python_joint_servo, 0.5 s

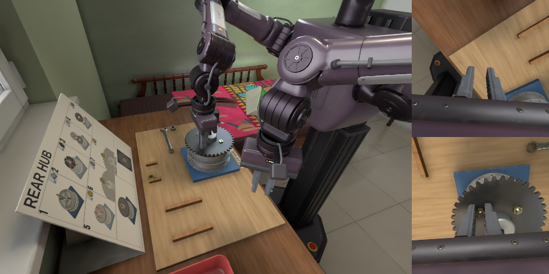R joints 117 14 -114 99 -69 23 -6, 458 -24 129, 0 0 -100, -1 -100 0, 14. L joints 142 47 -133 125 -70 26 33, 399 217 168, 0 0 -100, 80 -60 0, 19. Torso joints 664. Base. Camera 633 459 552, -28 -74 -61, -94 34 2
right.servo_j([2.046, 0.246, -1.984, 1.729, -1.212, 0.404, -0.097])
right.gripper.move(0.014)
left.servo_j([2.476, 0.821, -2.321, 2.184, -1.219, 0.451, 0.570])
left.gripper.move(0.019)
torso.move(0.664)
base.move(0.000, 0.000, 0.000)

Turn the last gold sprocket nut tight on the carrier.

right.servo_j([2.103, 0.214, -2.052, 1.739, -1.133, 0.448, -0.607])
right.gripper.move(0.029)
